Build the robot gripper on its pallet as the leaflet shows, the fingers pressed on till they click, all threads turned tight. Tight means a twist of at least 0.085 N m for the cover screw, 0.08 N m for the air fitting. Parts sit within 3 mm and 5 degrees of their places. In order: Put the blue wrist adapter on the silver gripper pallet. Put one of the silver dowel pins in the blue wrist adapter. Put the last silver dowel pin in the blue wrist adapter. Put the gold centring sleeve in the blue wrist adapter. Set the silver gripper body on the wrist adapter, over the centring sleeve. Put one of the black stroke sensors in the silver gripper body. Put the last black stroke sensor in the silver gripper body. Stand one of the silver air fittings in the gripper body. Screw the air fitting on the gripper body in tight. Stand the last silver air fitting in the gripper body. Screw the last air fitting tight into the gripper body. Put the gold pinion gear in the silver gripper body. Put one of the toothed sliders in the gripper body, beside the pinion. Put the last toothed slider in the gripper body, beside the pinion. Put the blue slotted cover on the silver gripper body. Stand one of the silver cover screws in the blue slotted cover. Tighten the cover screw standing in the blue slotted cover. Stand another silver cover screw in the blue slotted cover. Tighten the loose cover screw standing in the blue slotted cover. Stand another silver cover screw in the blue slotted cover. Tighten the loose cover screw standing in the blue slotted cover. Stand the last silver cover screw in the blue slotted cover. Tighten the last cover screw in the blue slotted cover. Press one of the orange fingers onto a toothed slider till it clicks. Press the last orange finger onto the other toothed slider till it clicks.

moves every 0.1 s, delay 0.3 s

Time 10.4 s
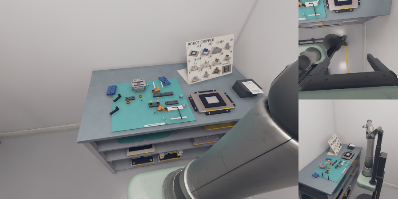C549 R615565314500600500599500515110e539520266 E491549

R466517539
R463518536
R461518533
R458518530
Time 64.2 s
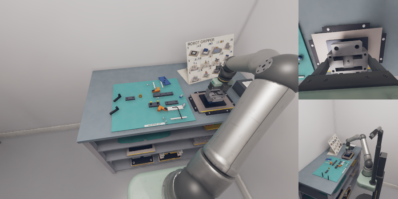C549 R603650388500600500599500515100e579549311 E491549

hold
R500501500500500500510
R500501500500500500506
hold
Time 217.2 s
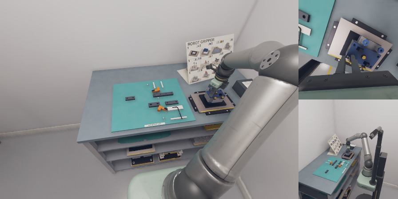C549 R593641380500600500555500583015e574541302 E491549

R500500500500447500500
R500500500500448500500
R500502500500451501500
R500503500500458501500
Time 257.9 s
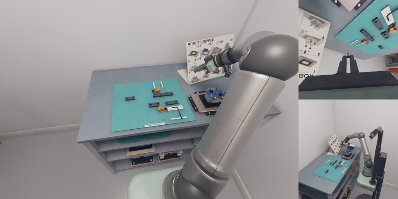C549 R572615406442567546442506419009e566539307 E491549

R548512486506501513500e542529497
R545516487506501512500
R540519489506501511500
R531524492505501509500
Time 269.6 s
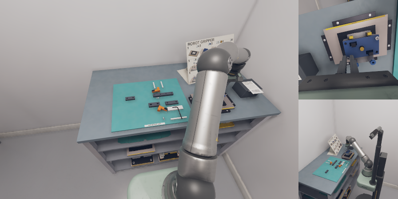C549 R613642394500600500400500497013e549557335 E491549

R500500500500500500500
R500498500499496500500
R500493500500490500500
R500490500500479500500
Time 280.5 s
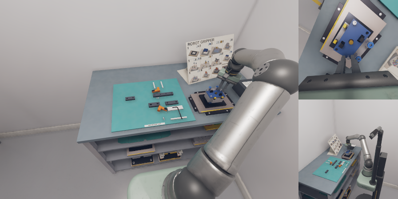C549 R613643394500600500423500564015e583554314 E491549

R499500500500503500500
R500500500500519500500
R500500500500536500500
R499501500500546500500
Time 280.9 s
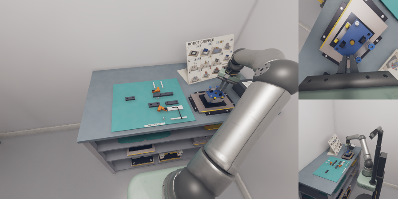C549 R613643394500600500423500564008e582554314 E491549

R499501500500551500500
R499501500500553500500
R499501500500553500500
R499501500500553500500
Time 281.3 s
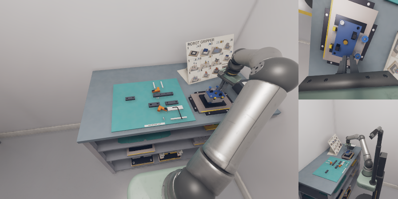C549 R613643394500600500468500595008e578553316 E491549

R500501500500553500500
R500501500500553500500
R500501500500554500500
R500501500500554500500
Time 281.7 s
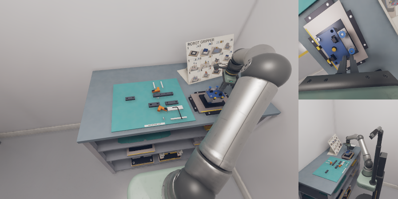C549 R613643394500600500547500588008e573552319 E491549

R500501500500553500500
R500501500500553500500
R500501500500553500500
R500501500500553500500
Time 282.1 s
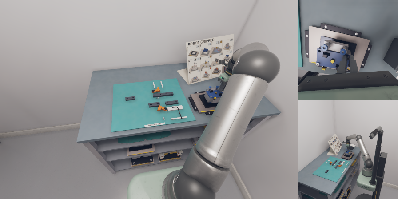C549 R613643394500600500599500516008e568552322 E491549

R500501500500554500500
R500501500500554500500
R500501500500553500500
R500501500500553500500
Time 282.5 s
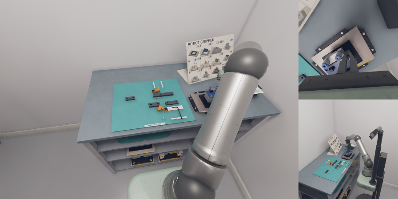C549 R613643394500600500579500438008e563552326 E491549

R500501500500553500500
R500502500499553500500
R501502500499553500500
R501502500500554500500
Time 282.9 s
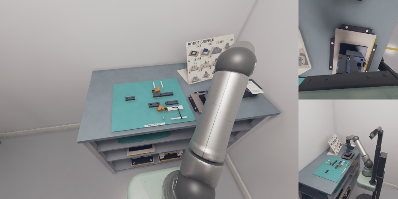C549 R613643394500600500509500400008e558553329 E491549

R500502499500554499500
R500502499500553499500
R500502499500552500500
R500502499500549500500
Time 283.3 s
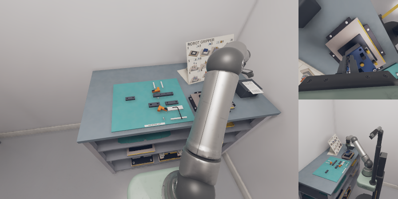C549 R613643394500600500441500419008e553555333 E491549

R500502499499542500500
R500502499499525500500
hold
hold
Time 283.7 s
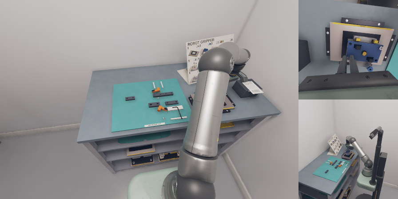C549 R613643394500600500401500489008e548558336 E491549

hold
R500502499500500500510
R500502499500500500506
hold
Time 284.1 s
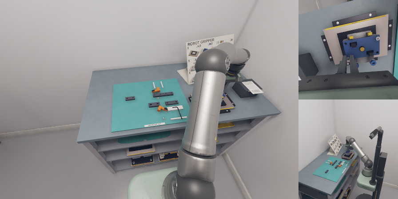C549 R613643394500600500400500497008e548558336 E491549

hold
R500497500500496500500
R500493500500489500500
R500490500500479500500
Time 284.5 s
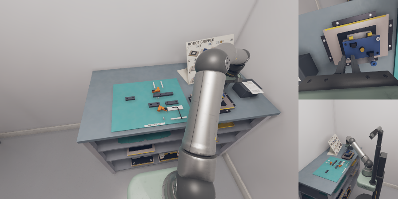C549 R613643394500600500400500497014e548558336 E491549

R500491500499466500500
R500493500499456500500
R500496500500450501500
R501498500500448501500
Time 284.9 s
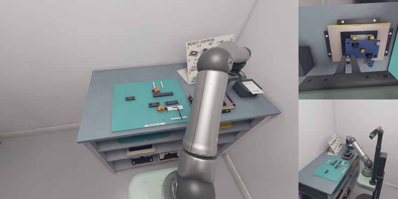C549 R613640394501600500406501465014e550556334 E491549

R500499500500447500500
R499500501500446500500
R500499500500446500500
R501500500500447500500
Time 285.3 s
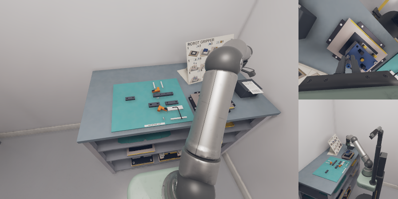C549 R613639394500600500458500409014e554553330 E491549

R500500500500447500500
R500500500500446500500
R500500500500446500500
R500500500500446500500
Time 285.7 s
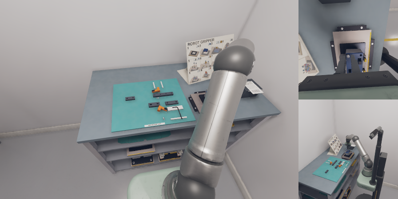C549 R613639394500600500538500408014e559551327 E491549

R500500500500447500500
R500500500499447500500
R500500500499446500500
R500500500500446500500
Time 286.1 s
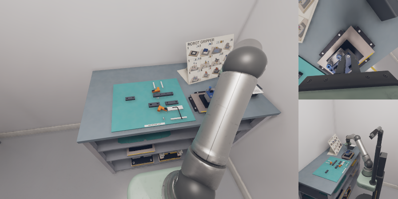C549 R613639394500600500597500475014e564550323 E491549

R500500500500447500500
R500500500500447500500
R500500500500446500500
R500500500500446500500
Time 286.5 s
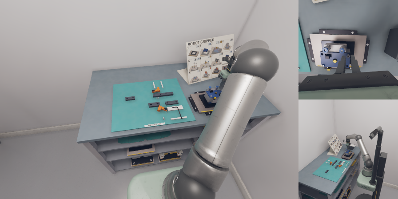C549 R613639394500600500589500545014e569550320 E491549

R500500500500447500500
R500500500500447500500
R500500500500446500500
R500502500500448500500
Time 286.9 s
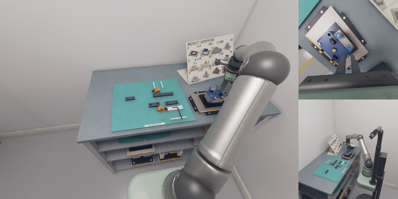C549 R613639394500600500528500596014e574551317 E491549

R500506500500451500500
R500508500500458500500
R500510500500469500500
R499508500500479500500
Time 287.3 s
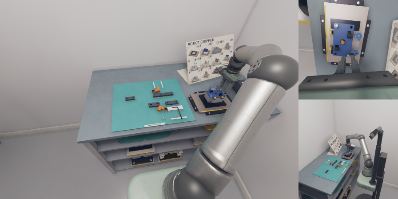C549 R613640394500600500451500587014e579552315 E491549

R500504500500487500500
R500501500500493500486
hold
hold
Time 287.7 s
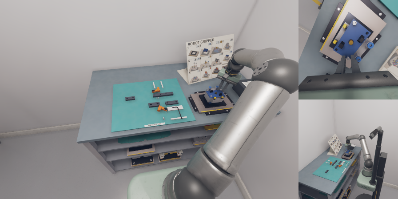C549 R613643394500600500423500563014e582554314 E491549

hold
R500500500500510500500
R500501500500527500500
R500501500500542500500
R500501500500549500500
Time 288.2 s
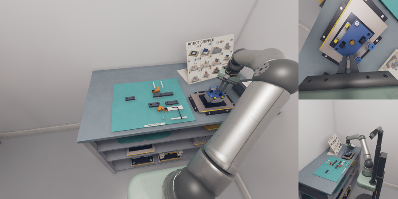C549 R613643394500600500426500567009e582554314 E491549

R500501500500552500500
R500501500500553500500
R500501500500554500500
R500501500500554500500
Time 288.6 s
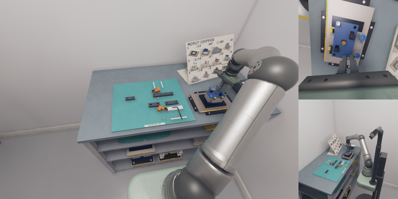C549 R613643394500600500477500597009e577552317 E491549

R500501500500553500500
R500502500500553500500
R500502500500553500500
R500502500500553500500
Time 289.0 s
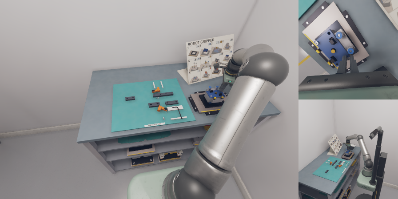C549 R613643394500600500556500583009e572552320 E491549

R500502500500554500500
R500502500500554500500
R500502500500553500500
R500502500500553500500
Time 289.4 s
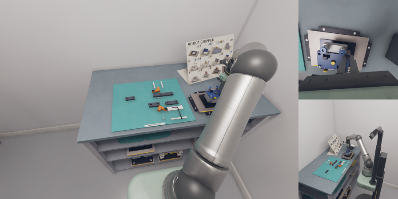C549 R613643394500600500599500516009e567552323 E491549

R500502500500553500500
R500502500500553500500
R500502500500554500500
R500502500500554500500
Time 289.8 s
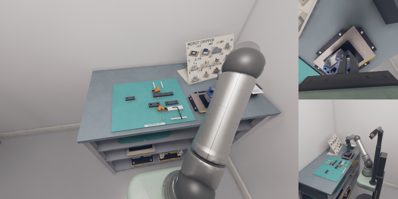C549 R613643394500600500572500431009e562552326 E491549

R500502500500553500500
R500502500500553500500
R500502500500554500500
R500502500500553500500
